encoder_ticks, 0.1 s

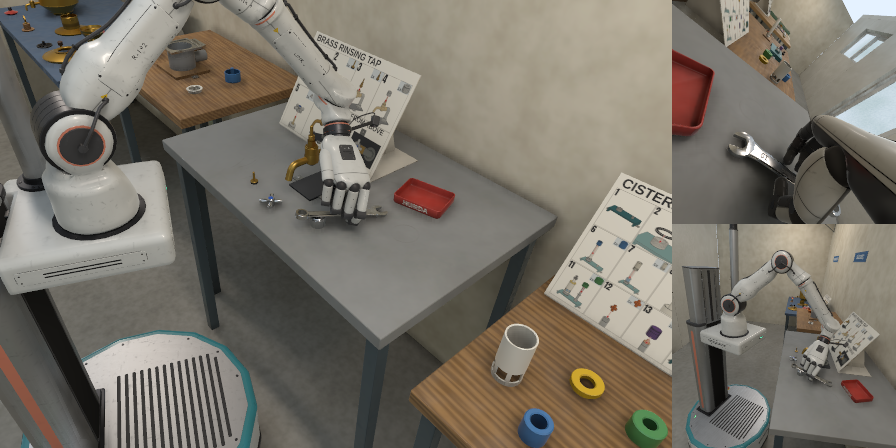R joints -15 41 100 -64 80 104, 574 -12 850, -17 -8 -98, 1 -100 8, 12, tips 25 43 154, 25 90 157, 9 62 105, -14 57 94, -30 56 84. Torso joints 561. Base. Camera 223 -875 1570, 28 73 -62, 94 -33 4
1880,2515,3181,1319,2957,3236,12,25,43,154,25,90,157,9,62,105,-14,57,94,-30,56,84,561,0,0,2048

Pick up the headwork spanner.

1881,2517,3178,1320,2962,3236,12,25,43,154,25,90,157,9,62,105,-14,57,94,-30,56,84,561,0,0,2048
